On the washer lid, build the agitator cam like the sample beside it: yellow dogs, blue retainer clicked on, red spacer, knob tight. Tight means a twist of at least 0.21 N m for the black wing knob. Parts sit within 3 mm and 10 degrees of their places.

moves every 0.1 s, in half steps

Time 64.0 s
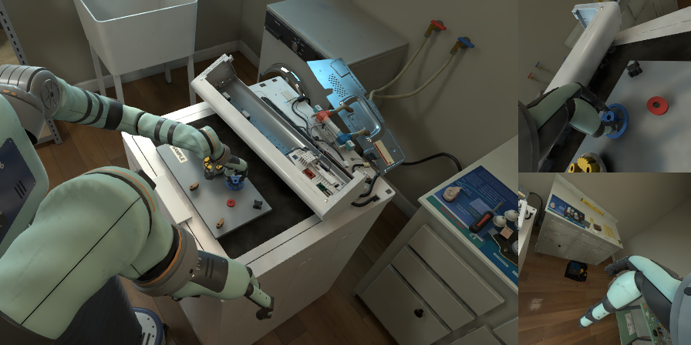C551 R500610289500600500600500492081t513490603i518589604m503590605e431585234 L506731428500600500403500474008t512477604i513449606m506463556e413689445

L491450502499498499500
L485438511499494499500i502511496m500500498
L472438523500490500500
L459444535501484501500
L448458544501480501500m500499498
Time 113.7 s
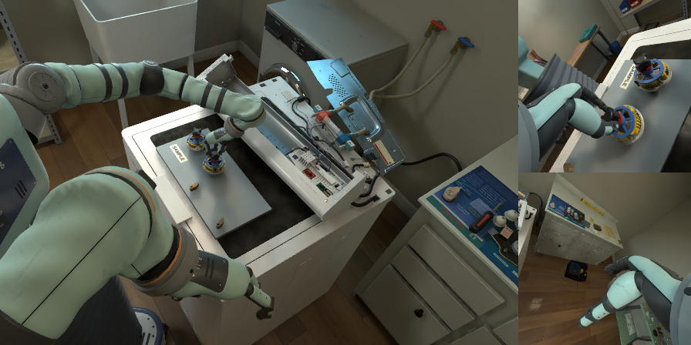C551 R500610289500600500600500492081t513490603i518589604m503590605e431585233 L488720444500600500597500525013t514479604i513443605m505463555e441660452

Lt499507500i500490499m500502503
Li500493500m500500505
Li500498500m500500505
hold
Lt500501500m500500502
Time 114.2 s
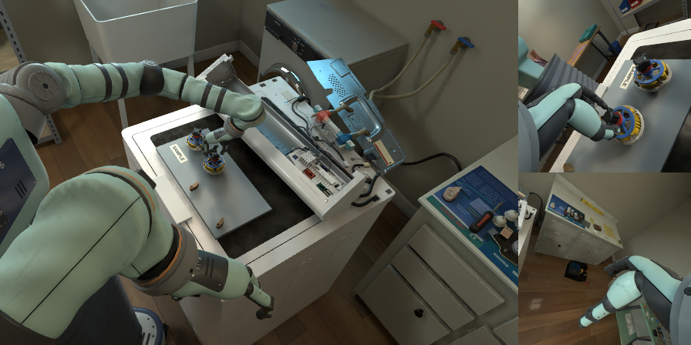C551 R500610289500600500600500492081t513490603i518589604m503590605e431585233 L487720444500600500597500525023t513485604i513436605m505464561e441660452

L497494497m500500501
Lm500500501
hold
hold
L499494499500498500500
L499494499500490500500
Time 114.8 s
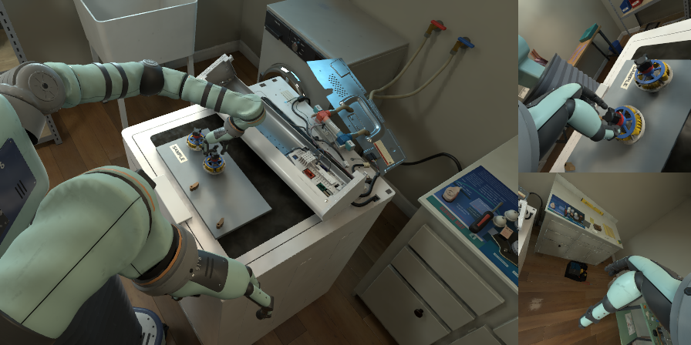C551 R500610289500600500600500492081t513490603i518589604m503590605e431585233 L488719443500600500596500527023t513485604i513436605m505464562e441660452

L497496500500476500500
L497498500501448499500
L497498500501424499500
L497496500500408500500
L496496498499400499500
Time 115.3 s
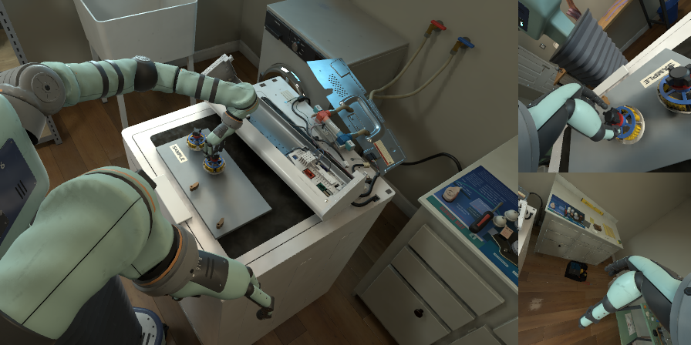C551 R500610289500600500600500492081t513490603i518589604m503590605e431585233 L488719443500600501561499579023t513485604i513436605m505464562e435660456

L497496500499396499500
L497496500499396499500
L496496498499398499500
L497496497499398499500
L499496499499396499500
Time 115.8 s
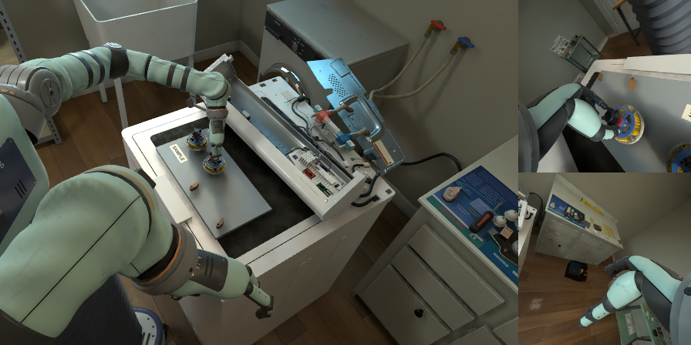C551 R500610289500600500600500492081t513490603i518589604m503590605e431585233 L487719444499600501468498595023t513485604i513436605m505464562e415659466

L497496500499396499500
L497496500501396499500e439464523
L497498497501398499500
L497496494500406497500e473468511
L496496493497412497500e466526496
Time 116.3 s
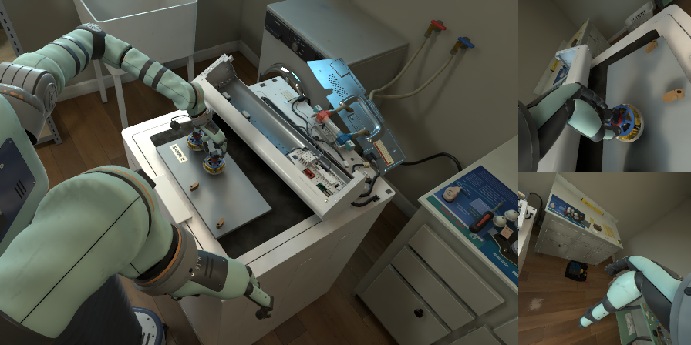C551 R500610289500600500600500492081t513490603i518589604m503590605e431585234 L487719444497600500405497530023t513485604i513436605m505464562e401650471

L497496494500406497500e467572481
L499496499503398497500
L500496500503396497500
L500494500503396497500
L499494499501396499500
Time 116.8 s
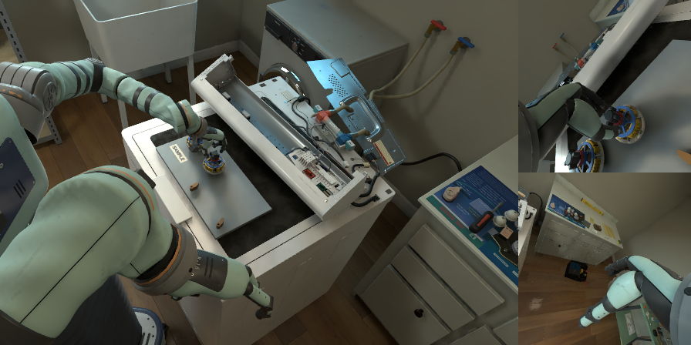C551 R500610289500600500600500492081t513490603i518589604m503590605e431585234 L487719444499600498421498439023t513485604i513436605m505464562e400671463

L497496497503396500500
L499496496504396502500
L500494497503396500500e567604366
L501492499504404499500e568602325
L499496496504416502500t500498500i500502500e573574310
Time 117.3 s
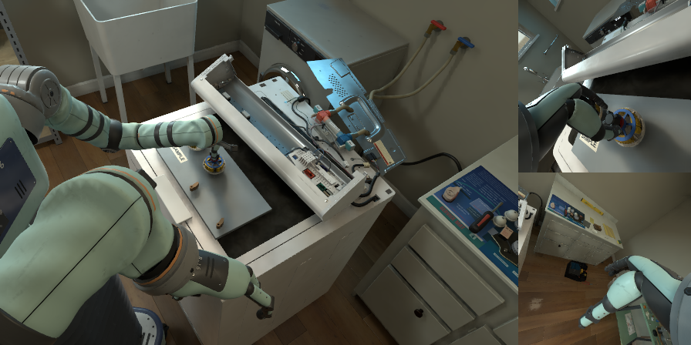C551 R500610289500600500600500492081t513490603i518589604m503590605e431585234 L488718444502600498503498400023t513485604i513436605m505464562e415697432

L493500493503440506500t500496500i500505500
L493502493504466504500t500496500e535508422
L496500498504486502500t500496500i500505500e516502464
L497498500t500497500i500505500
Lt500497500i500505500
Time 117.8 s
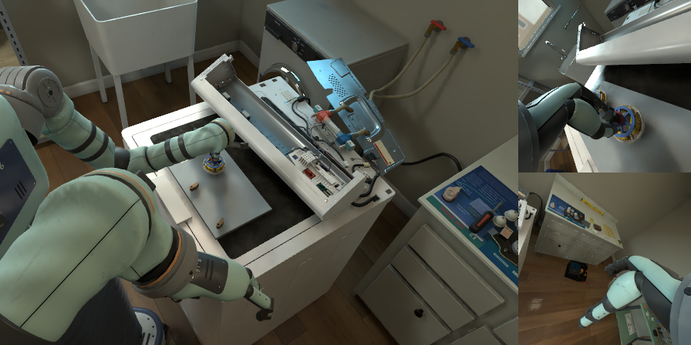C551 R500610289500600500600500492081t513490603i518589604m503590605e431585233 L487719443500600499525499403015t513480604i513443605m505464562e424702411

Lt499497500i500505500e502500493
L497498500500506500500t499497500i500505500
L499498499500518500500t500497500i501505500e487504509
L499498499500544500500t500499500i500503499e463506536
L499498501501570499500t500495499i501507498m500500499
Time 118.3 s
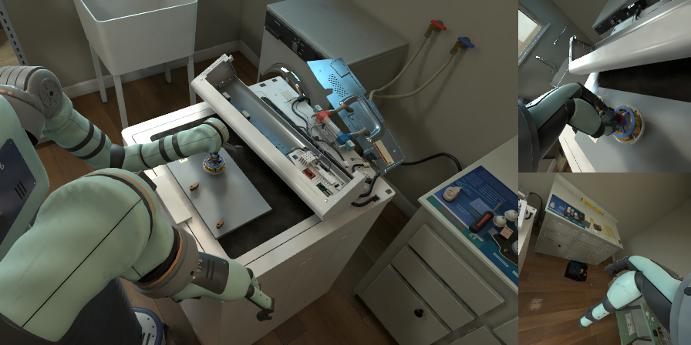C551 R500610288500600500600500492081t513490603i518589604m503590605e431585234 L488719443500600500501500400011t513478604i513446606m505464562e420703414

L499500501499588499500t500492498i501510497m500500497
L497500500497598500500t500491498i502510497
L497500500497604500500t500491498i502510497m500500497
L497500500497604500500i502511496m500500497
L497498497497604500500
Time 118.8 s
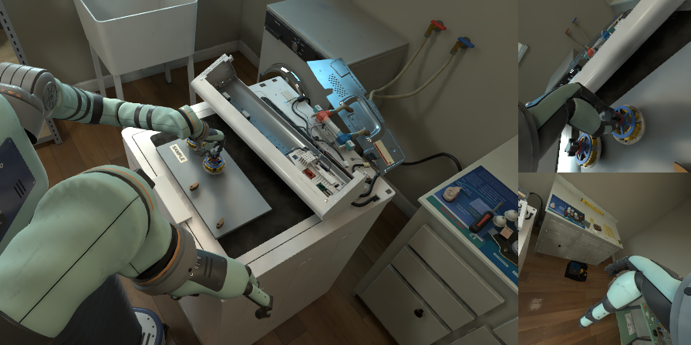C551 R499610289500600500600500492081t513490603i518589604m503590605e431585234 L488720444499600500420499440008t514476604i513448605m506463558e400689449

L497498497497604500500m500500497
L496498498497604500500
L494498500497604500500
L496498501497602500500m500500498
L497498500497602500500e526454522
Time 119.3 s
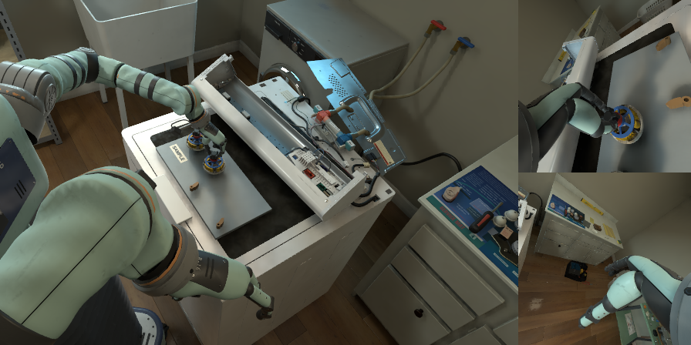C551 R500610289500600500600500492081t513490603i518589604m503590605e431585234 L487720443498600502406498534008t513476604i513448605m506463555e396665466

L499498501497602500500
L499498501497602500500t501492498m500499499
L497498500497602500500
L497498500497604500500
L497498500499604501500
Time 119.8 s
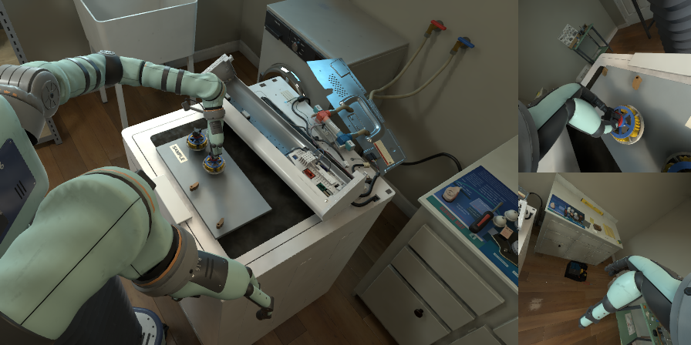C551 R500610289500600500600500492081t513490603i518589604m503590605e431585234 L487720443500600501475499597008t514476604i513448605m506462553e411665465

L499498499499604501500
L499498499500604500500
L497498500501604501500
L497498500501604501500
L499498499503604500500
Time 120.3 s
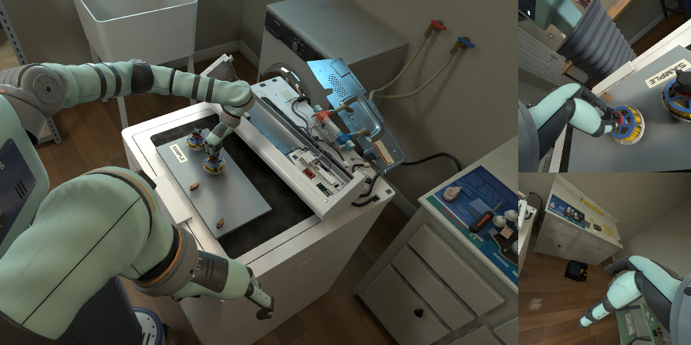C551 R500610289500600500600500492081t513490603i518589604m503590605e431585234 L487720443501600500566500575008t514476604i513448605m506462553e433663457

L499498499503598500500
L499496501501586501500e542476481
L500496500501560501500e529472490
L499498501501532501500i501510498m500500499
L499498501500514500500t499495499i501506499e509492498
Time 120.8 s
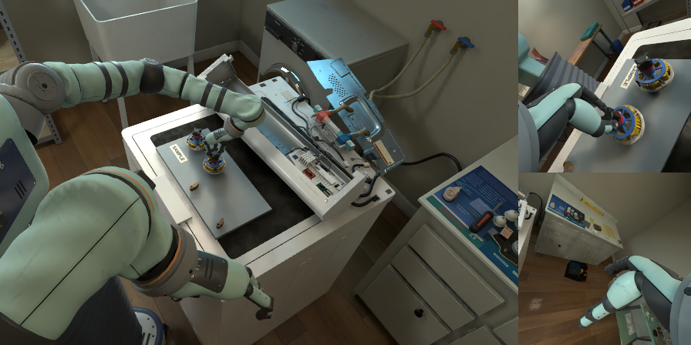C551 R500610289500600500600500492081t513490603i518589604m503590605e431585233 L487720443500600500597500526008t514476604i513448605m506462553e441659453

Lt499496499m500500501
L499498499t499495499i501507498
Lt499494498i501509497m500500501
Lt500492498i502510497
Lt500490497i502511496m500500499
Li502512496e497516494
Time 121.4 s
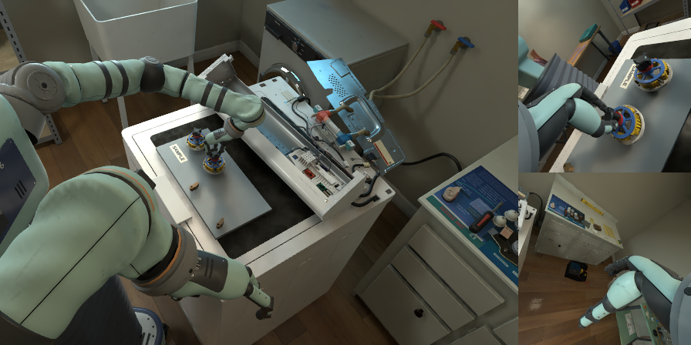C551 R500610289500600500600500492081t513490603i518589604m503590605e431585234 L487720443500600500597500526008t514476604i513448605m506462553e442658453

Lt500493498i501508497
Lt500498500i500502500m500500501
Lt500501500i500499500m500500501
L497496500t500502500i500499500
Lt500502500i500498500
Lt500503500i500498500
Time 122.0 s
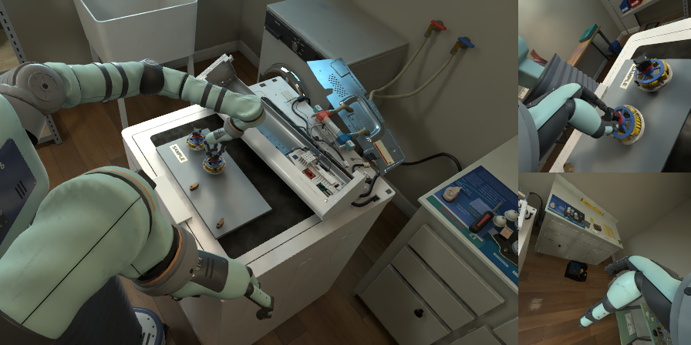C551 R500610289500600500600500492081t513490603i518589604m503590605e431585234 L487720443500600500597500525012t514478604i513445605m506462554e441660453

Lt500506500i500492500m500500502
Lt499507501i500489500m500499503
L499496499t499505500i500492500m500500505
Li500497500m499500505
Lm499501504
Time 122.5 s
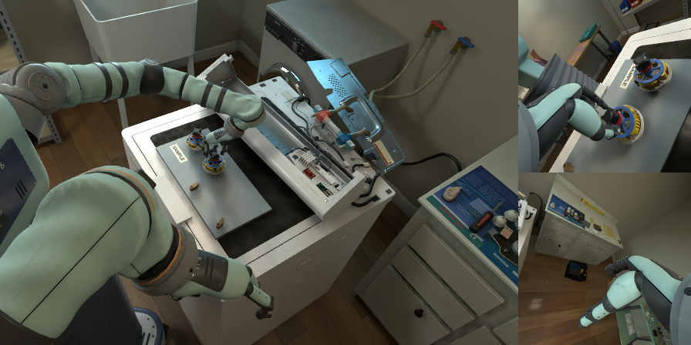C551 R500610289500600500600500492081t513490603i518589604m503590605e431585234 L488720444500600500597500525023t513485604i513435605m505463559e441660452

Lt500501500m500501503
Lm500501502
hold
Lm500500501
L496494498
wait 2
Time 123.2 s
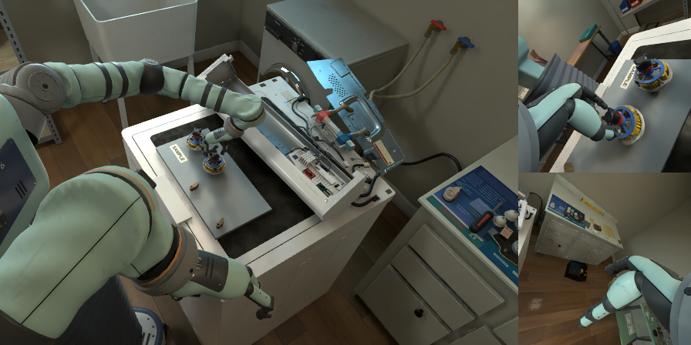C551 R500610289500600500600500492081t513490603i518589604m503590605e431585234 L487719443500600500597500525024t513486604i513435605m505464562e441659453

L499496499500498500500
L499496499500492500500
L499496499501478499500e496508498
L497496500501452499500
L496496498500426500500
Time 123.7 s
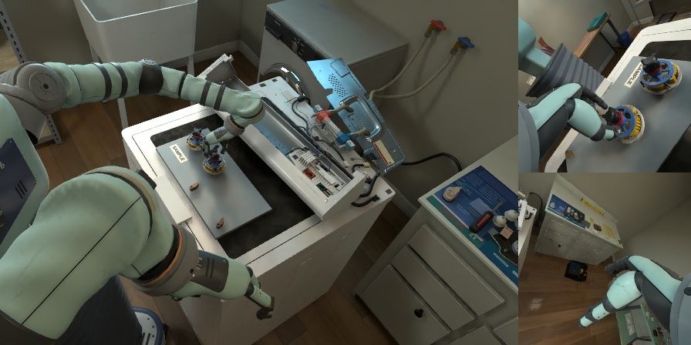C551 R500610289500600500600500492081t513490603i518589604m503590605e431585233 L488719443501600501590499544024t513486604i513435605m505464562e439660453

L496496498500408500500
L497498500500400500500
L497498500499398499500
L497496500499398499500
L497496500499396499500
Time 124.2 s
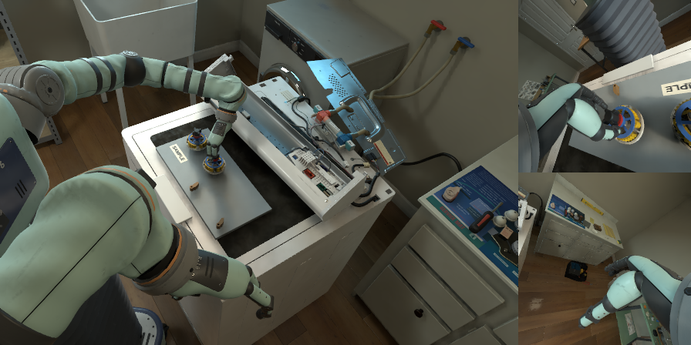C551 R500610289500600500600500492081t513490603i518589604m503590605e431585233 L487719444499600501519499598024t513486604i513435605m505464562e424661462

L497496500499396499500
L499496499499398499500
L497496497500398497500
L496498498501396499500e432466524
L496498498501398499500
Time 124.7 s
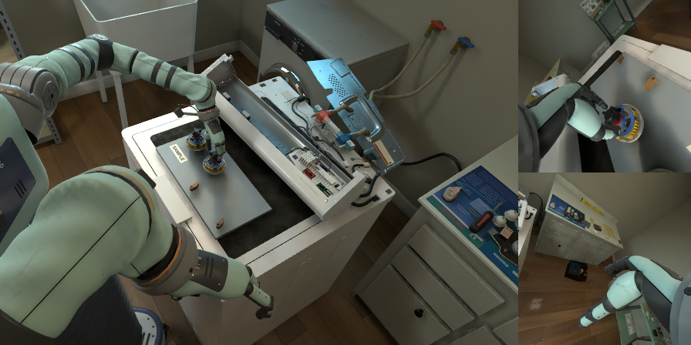C551 R500610289500600500600500492081t513490603i518589604m503590605e431585234 L487719444498600501428497570024t513486604i513435605m505464562e404655470

L497496494500402497500e470472511
L498496491497406497500e465532494
L497496494499404496500e470574479
L499496499503398497500
L500494500503396497500
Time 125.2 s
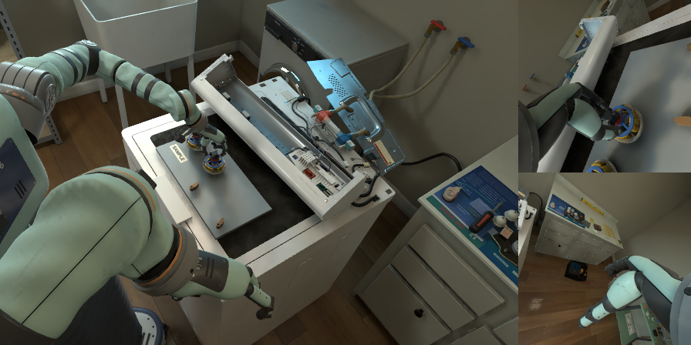C551 R500610289500600500600500492081t513490603i518589604m503590605e431585234 L487720443498600499401498484024t513486604i513435605m505464562e397663467

L499494499501396499500
L499496499501396499500
L500496497503396500500
L499496496504396502500e563600394
L500494497504398502500
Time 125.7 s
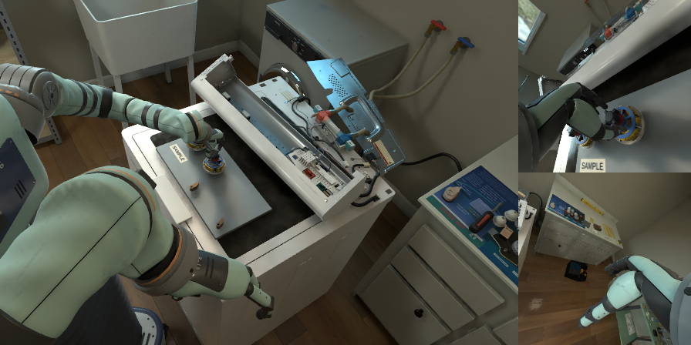C551 R500610289500600500600500492081t513490603i518589604m503590605e431585234 L487719444500600497459498409024t513486604i513435605m505464562e408688449

L500494497504404502500e571594325
L499496496504414502500t500498500i500502500e573570310
L493500493504440504500t500495500i500505500
L493500493504468504500i500505500e532506425
L497498497504486502500t500496500i500505500e515500462
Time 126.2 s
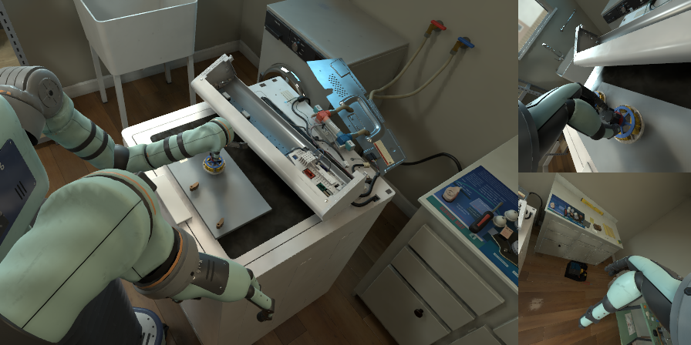C551 R500610288500600500600500492081t513490603i518589604m503590605e431585234 L488719443500600498524498403018t513482604i513439605m505464562e423702412

L497498500t500496500i500505500
Li500506500
L497498500t500496500i500506500e502502493
L499498499500508500500t499496500i500506500e496504501
L499498499500518500500t499500500i500503500e484504518
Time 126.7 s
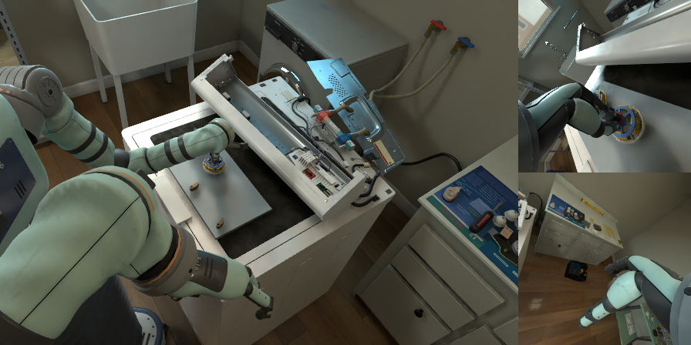C551 R500610289500600500600500492081t513490603i518589604m503590605e431585234 L487719443500600499523499403011t513478605i513446606m505464562e424702410

L500498500500542500500t500497499i501506498m500500499e461504546
L499500501500570497500t500492498i502510497m500500497
L499500501499590499500
L497500500499600501500t500492498i501509497m500500497
L497500500499602501500t500491498i501510497m500500497
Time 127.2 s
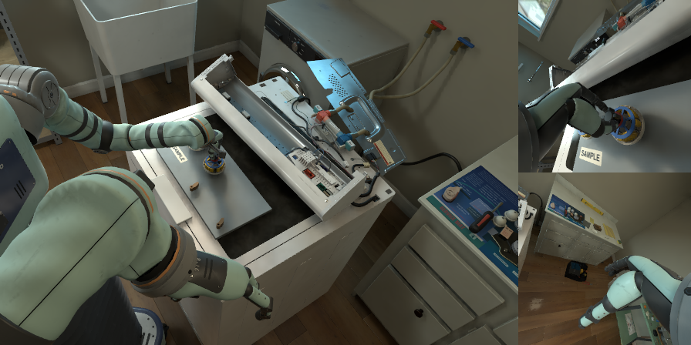C551 R499610289500600500600500492081t513490603i518589604m503590605e431585233 L488720444499600500457500410008t513476604i513448605m505463559e407697436

L496498498497604500500t501490497i502511496
L497498497497604500500t500490497m500500497
L497498497497604500500
L496498498496604498500t499492498m500500498
L496500498496604498500m500500498
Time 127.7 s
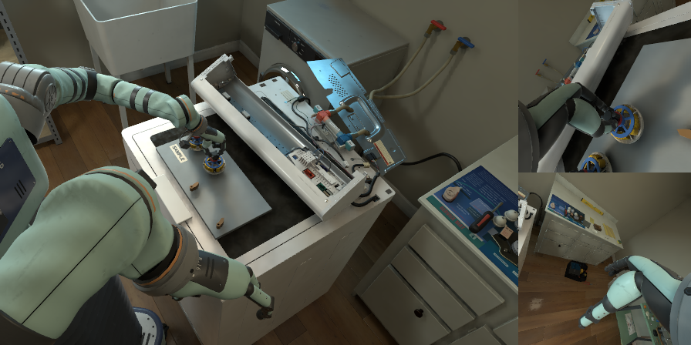C551 R500610289500600500600500492081t513490603i518589604m503590605e431585234 L487720443498600501403498476007t514475604i513447605m505463556e394674462

L497498500497602500500e512424540
L499498501497602500500
L499498501497602500500t501492498m500499498e539486505
L499496501499602499500
L499496499497604500500
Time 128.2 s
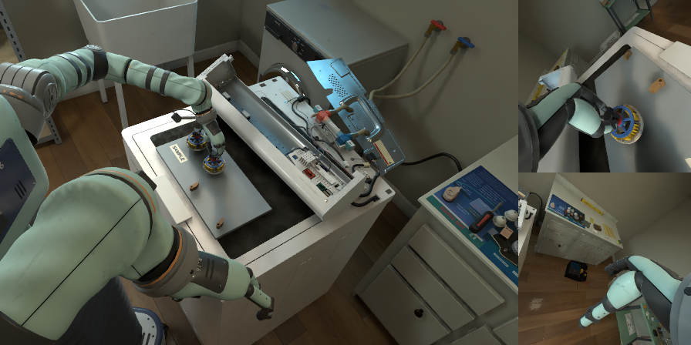C551 R500610289500600500600500492081t513490603i518589604m503590605e431585234 L487720443499600501432499574008t513475604i513448605m505462553e403664467

L497498500499604501500
L499498499499604501500
L499496499500604500500
L499498499500604500500
L499498499501602501500
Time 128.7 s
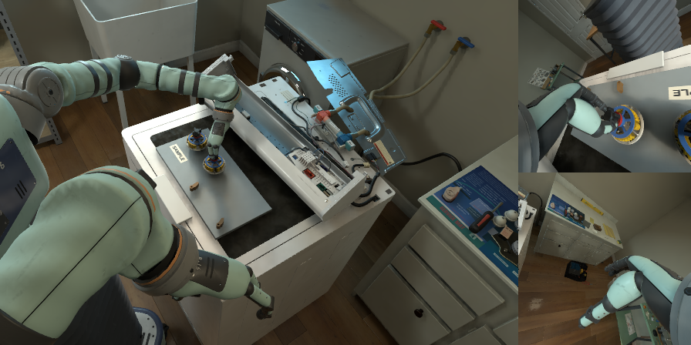C551 R500610289500600500600500492081t513490603i518589604m503590605e431585234 L487720443501600500524500597008t514475604i513448605m505462552e425664460

L499496499501604501500
L497496500501604501500
L499498499503596500500
L500496500503586500500e539476481
L499496499501560501500e527472491
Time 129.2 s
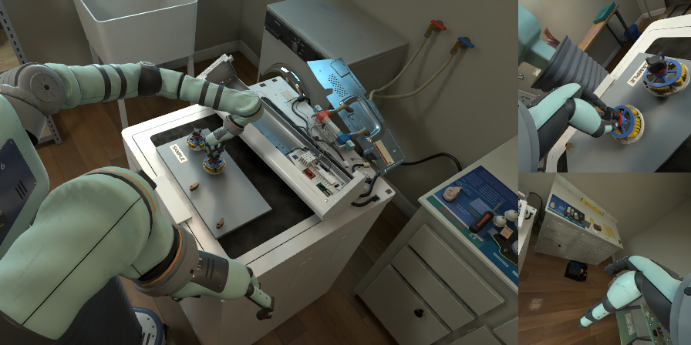C551 R500610289500600500600500492081t513490603i518589604m503590605e431585234 L487720443501600500592499540008t514475604i513448605m505462552e440661453

L497498500500532500500
L497498500500514500500t500495499i501508498e507490499
Lt500496499i501506498
Lt500497499i501505499m500500501
Lt500498499m500500502
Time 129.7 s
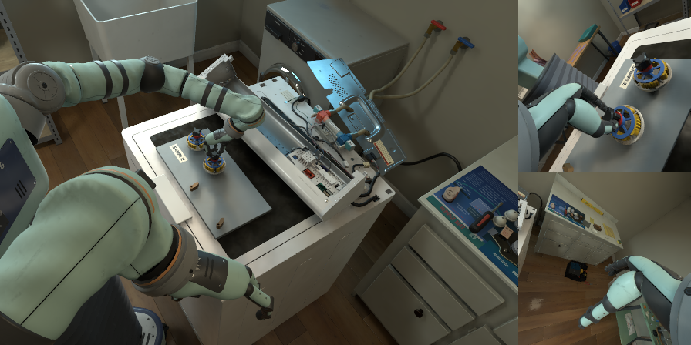C551 R500610289500600500600500492081t513490603i518589604m503590605e431585234 L487720443500600500597500525009t514476604i513447605m505462553e442658453

Lt500496499i501506498
Lt500491498i501511497e499508496
Lt500492498i501509497e499516493
Lt500495499i501506498
L500496500t500499500i500502500e500510494
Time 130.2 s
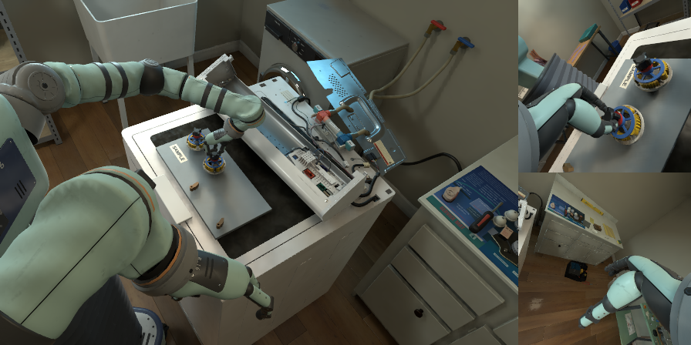C551 R500610289500600500600500492081t513490603i518589604m503590605e431585233 L487720443500600500597500525009t514476604i513447605m506462554e441659452

Lt500501500i500499500
Lt500502500i500499500
Lt500503500i500498500
Lt500503500i500498500
Lt500507500i501492500m500500501
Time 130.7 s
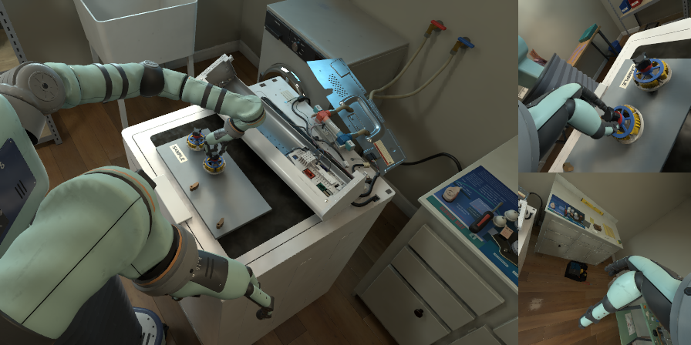C551 R500610289500600500600500492081t513490603i518589604m503590605e431585234 L488720443500600500597500525014t514479604i513444605m506462554e441660452

Li500490500m500499503
L496496498t499505501m500501506
Li500497500m500501506
hold
Li500501500m500500502
L499496499
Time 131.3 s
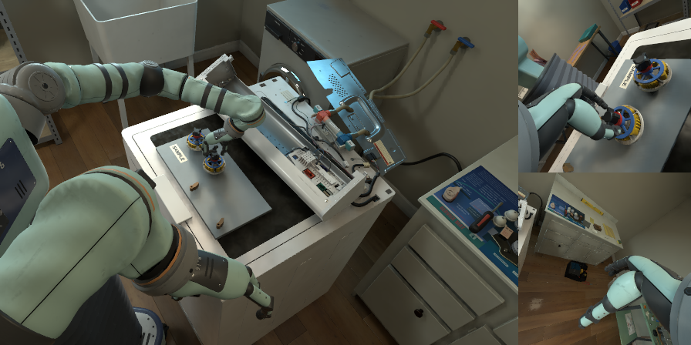C551 R500610289500600500600500492081t513490603i518589604m503590605e431585233 L487720444500600500597500525024t513486605i513436605m505463561e441660452

L499494499m500500501
hold
hold
L497494497500498500500
L497494497500492500500
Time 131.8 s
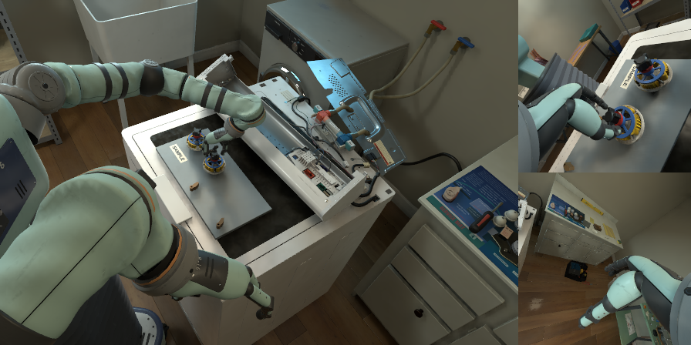C551 R500610289500600500600500492081t513490603i518589604m503590605e431585233 L488719443500600500596500527024t513486605i513436605m505463562e441660452

L497496500500478500500
L497498500500450500500
L497498500501426499500
L497496500501410499500
L496496498499400499500
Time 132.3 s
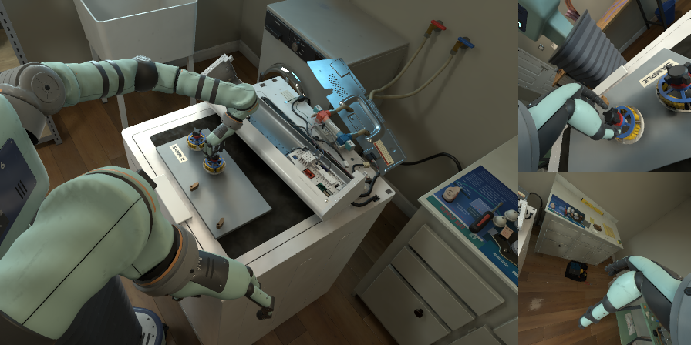C551 R500610289500600500600500492081t513490603i518589604m503590605e431585233 L488720443500600501562499578024t513486605i513436605m505463562e436660456

L497496500499398499500
L497496500499398499500
L497496500499396499500e418504534
L499496499499396499500
L499496499499396499500
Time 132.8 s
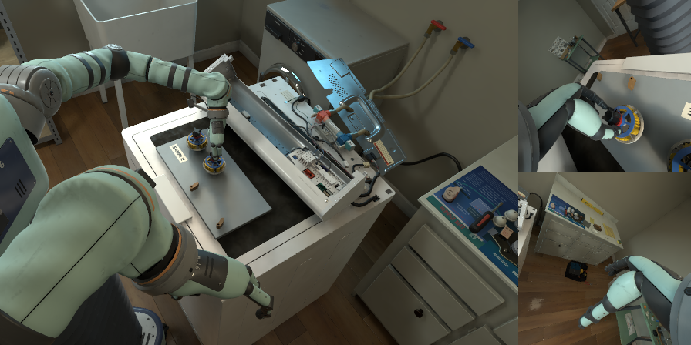C551 R500610289500600500600500492081t513490603i518589604m503590605e431585233 L488720444499600501470499595024t513486605i513436605m505463562e415660466

L496496498500398497500
L496496498501398499500
L499498499501398499500
L497498494500404497500e471466513
L496496493497410497500e465524497
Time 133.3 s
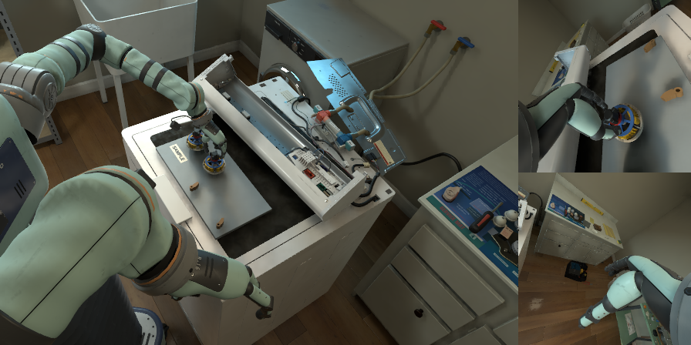C551 R500610289500600500600500492081t513490603i518589604m503590605e431585234 L487720443497600500405497532024t513486605i513436605m505463562e402650471

L497496494500406497500e465570483
L499494499503400497500
L500494500502396496500
L500494500503396497500
L499494499503396500500
